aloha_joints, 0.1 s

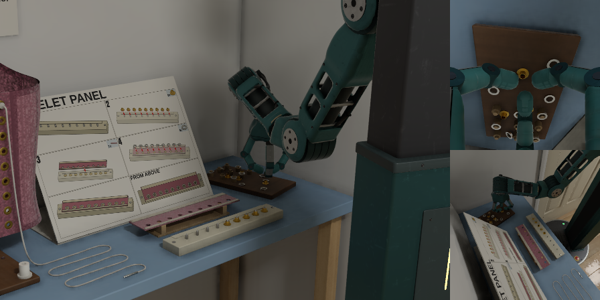R joints -7 26 85 -42 -104 -106, 525 -15 787, -1 0 -100, -18 98 0, 18, tips 0 -17 136, 15 9 137, -15 9 137. Torso joints 617. Base. Camera -1028 729 1391, 88 -36 -30, -37 -93 3
[-0.127, 0.446, 1.483, -0.725, -1.811, -1.853, 0.12, 0.000, -0.017, 0.136, 0.015, 0.009, 0.137, -0.015, 0.009, 0.137, 0.617, 0.000, 0.000, 0.000]

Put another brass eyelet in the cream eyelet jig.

[-0.123, 0.441, 1.472, -0.715, -1.800, -1.833, 0.12, 0.000, -0.017, 0.136, 0.015, 0.009, 0.137, -0.015, 0.009, 0.137, 0.617, 0.000, 0.000, 0.000]
